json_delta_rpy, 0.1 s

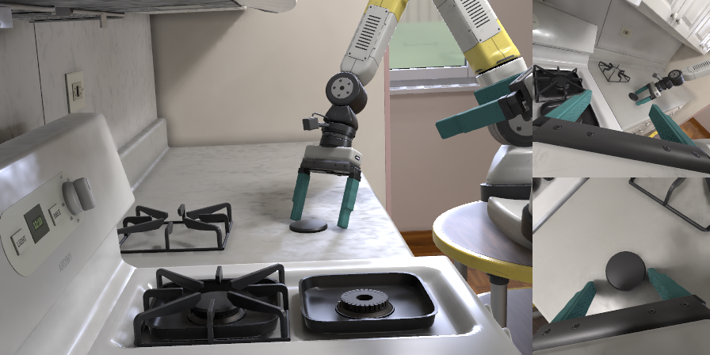R 515 -34 930, 27 36 -90, 80 -60 0, 100. L 334 383 1182, 67 -65 -35, -61 -75 24, 110. Camera 593 1373 1307, 2 -98 -20, -100 -1 -5

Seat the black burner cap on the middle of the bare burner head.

{"right": {"position": {"x": 0.0, "y": 0.2, "z": -0.6}, "grip": 0.54}}
